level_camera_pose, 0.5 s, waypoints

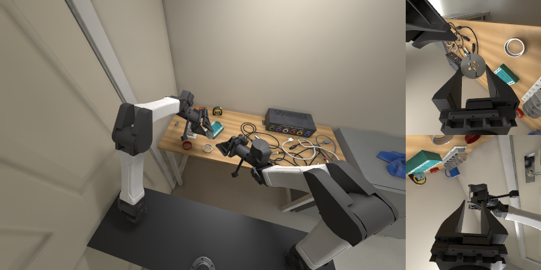R 84 546 378, -67 11 73, -68 -46 -56, 36. L 29 543 457, 79 61 -1, -61 78 15, 54. Camera 1501, 0 78 63, 100 0 0
R521636345433511573432454444036 L507636364579561499439578515054

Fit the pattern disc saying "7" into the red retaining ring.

R520637347432507573433454441036 L506635362580560496441580512052
